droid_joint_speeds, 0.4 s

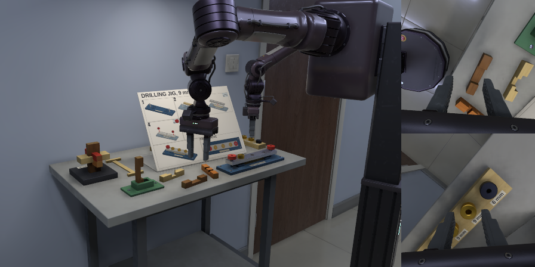R joints 94 44 -124 95 -58 1 110, 475 -251 908, 0 0 -100, -49 87 0, 37. L joints 102 67 -123 118 -68 -6 -124, 384 296 962, 0 0 -100, 99 13 0, 42. Torso joints 835. Base. Camera -234 1188 1322, 55 -80 -26, -82 -57 2

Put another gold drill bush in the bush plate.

[-0.13, -0.05, -0.01, -0.10, 0.09, -0.04, -0.03, 0.66, 0.00, 0.00, 0.00, 0.00, 0.00, 0.00, 0.00, 0.62, 0.000, 0.000, 0.000, 0.000]
